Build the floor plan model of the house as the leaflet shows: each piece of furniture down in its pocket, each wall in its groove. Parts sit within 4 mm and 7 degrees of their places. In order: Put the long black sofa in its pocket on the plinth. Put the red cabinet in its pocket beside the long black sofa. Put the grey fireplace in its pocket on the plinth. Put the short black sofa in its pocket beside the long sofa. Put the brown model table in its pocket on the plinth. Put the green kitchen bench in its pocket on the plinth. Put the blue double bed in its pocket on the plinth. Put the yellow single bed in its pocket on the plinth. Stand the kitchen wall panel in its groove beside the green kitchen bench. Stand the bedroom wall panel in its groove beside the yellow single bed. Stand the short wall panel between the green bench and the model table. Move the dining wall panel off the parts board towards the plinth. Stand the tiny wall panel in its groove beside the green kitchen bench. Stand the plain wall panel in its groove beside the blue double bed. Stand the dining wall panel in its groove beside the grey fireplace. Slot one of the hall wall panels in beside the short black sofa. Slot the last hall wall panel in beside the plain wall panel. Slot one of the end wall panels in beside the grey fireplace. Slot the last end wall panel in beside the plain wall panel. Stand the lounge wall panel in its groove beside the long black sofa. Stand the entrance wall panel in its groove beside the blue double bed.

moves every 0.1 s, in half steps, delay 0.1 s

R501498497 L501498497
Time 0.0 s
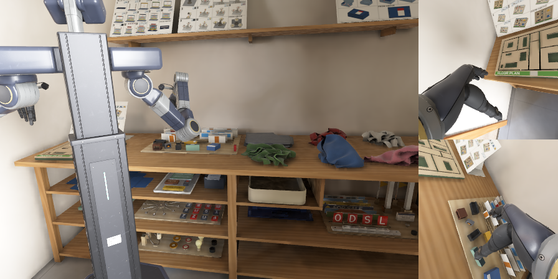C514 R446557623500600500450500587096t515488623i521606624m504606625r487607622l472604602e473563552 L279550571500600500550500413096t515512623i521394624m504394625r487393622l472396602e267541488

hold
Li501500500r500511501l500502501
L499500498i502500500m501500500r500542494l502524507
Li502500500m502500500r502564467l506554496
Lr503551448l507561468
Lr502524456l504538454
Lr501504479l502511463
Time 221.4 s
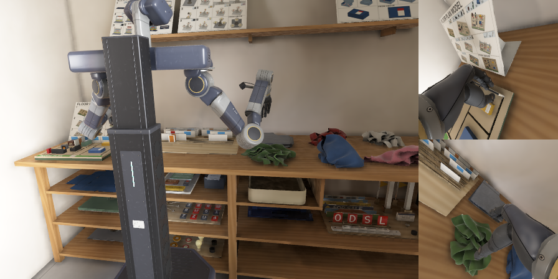C514 R564557585500600500517500598096t515488623i521606624m504606625r487607622l472604602e540563513 L357584669500600500563500422014t515468624i524439626m506438625r490460566l479461559e347563581

L607498514500534500500e519498526
L609498513500534500500e519496528
L608500511499534498500e523492531
L606500512499534498500e524490533
L607500514500534500500e526488536
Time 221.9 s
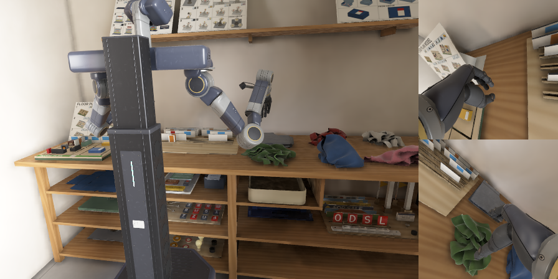C514 R564557585500600500517500598096t515488623i521606624m504606625r487607622l472604602e540563513 L385584673500600500537500407014t515468624i524439626m506438625r490460566l479461559e352562587

L607498514502534499500e530486539
L606498512501534497500e531484538
L608498511499534498500e537482539
L608498511500530500500e542480541
L606500512502528499500e546480539
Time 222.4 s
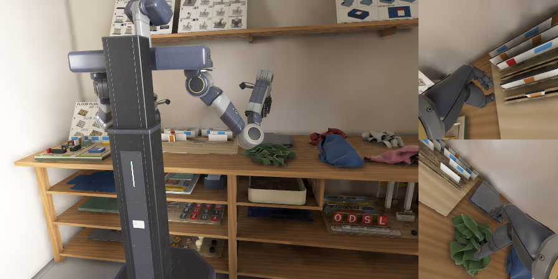C514 R564557585500600500517500598096t515488623i521606624m504606625r487607622l472604602e540563513 L415584676500600499505499400014t515468624i524439626m506438625r490460566l479461559e360558598

L599506511502528499500e546482532
L585512511502526499500e544484527
L553514506499520498500
L521512500499514498500
L502506499502508499500
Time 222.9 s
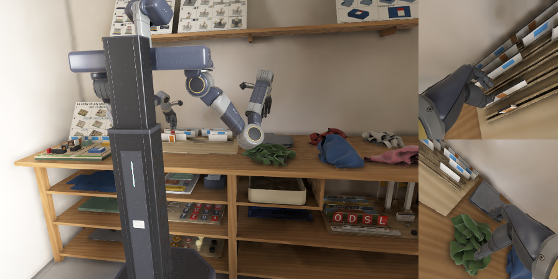C514 R564557585500600500517500598096t515488623i521606624m504606625r487607622l472604602e540563513 L437587679499600499482499402014t515468624i524439626m506438625r490460566l479461559e372553606

L496502497502502499500
hold
hold
hold
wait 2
L495498498
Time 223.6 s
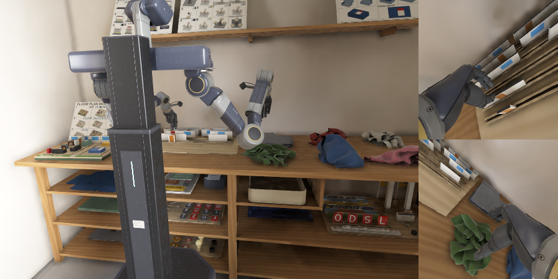C514 R564557585500600500517500598096t515488623i521606624m504606625r487607622l472604602e540563513 L438587679500600500480500402014t515468624i524439626m506438625r490460566l479461559e371553606

hold
L497500499
hold
hold
L499520494
L498540492
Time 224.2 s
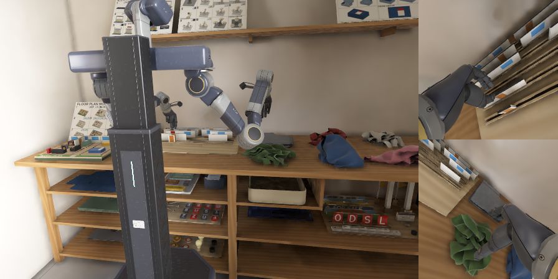C514 R564557585500600500517500598096t515488623i521606624m504606625r487607622l472604602e540563513 L437588679500600500480500402014t515468624i524439626m506438625r490460566l479461559e371554605

L497542495
L498536496
L499526498
L497518499
L497508499
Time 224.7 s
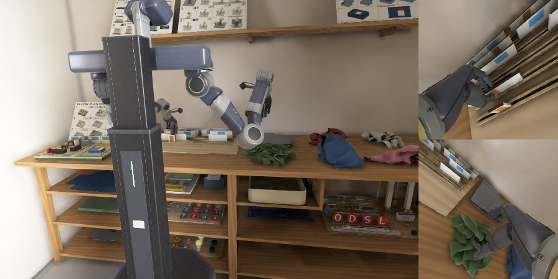C514 R564557585500600500517500598096t515488623i521606624m504606625r487607622l472604602e540563513 L437598678500600500480500402014t515468624i524439626m506438625r490460566l479461559e372558602

L498502496
hold
Lt500495500i500506500m500505500
hold
Lt500495500i499507500m500506500
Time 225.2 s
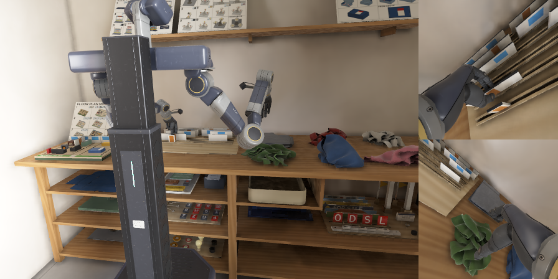C514 R564557585500600500517500598096t515488623i521606624m504606625r487607622l472604602e540563513 L437599678500600500480500402007t515465625i524443626m506442626r490460566l479461559e372558602

Lt500495500i499507500m500506500
Lt500499500i500502500m500506500
Lt501496499i499504499m500502499
Lt501487495i499506497m499503497r500499498l500499498
Lt502480492i498509496m499506495r500500497l500500497
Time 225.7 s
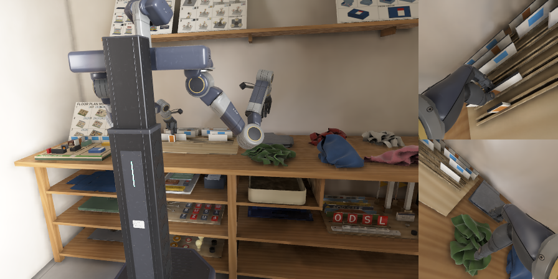C514 R564557585500600500517500598096t515488623i521606624m504606625r487607622l472604602e540563513 L437599678500600500480500402003t515464625i524446626m507446626r490460566l479461559e372558602

Lt502479492i498510496m499508496
Li497512496m500509496r500500497l501500497
Lt502481493i497512495r500500497
Ll501499498
Lr500500497l500500498
